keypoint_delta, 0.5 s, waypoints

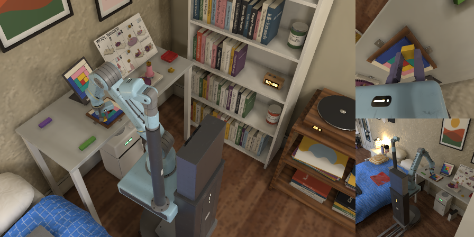R -438 1326 1230, 1 100 0, -86 0 -51, 24. Base. Camera 1393, -1 73 68, 100 1 0

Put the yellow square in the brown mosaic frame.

R517511597474500494526500506
